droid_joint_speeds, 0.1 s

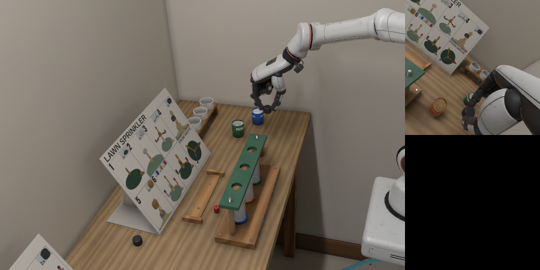R joints 30 1 111 20 47 -68, 575 -189 174, 1 -1 -100, 99 10 0, 10, tips 21 44 176, 22 87 178, 9 62 90, -14 59 81, -31 59 73. Torso joints 431. Base. Camera 147 1163 1046, 38 -73 -57, -91 -40 -9

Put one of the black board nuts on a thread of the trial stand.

[-0.37, -0.32, 0.02, -0.40, 0.11, 0.62, 1.00, 0.000, 0.000, 0.000, 0.000, 0.000, 0.000, 0.000, 0.000, 0.000, 0.000, 0.000, 0.000, 0.000, 0.000, 0.000, 0.000, 0.000, 0.000, 0.00]
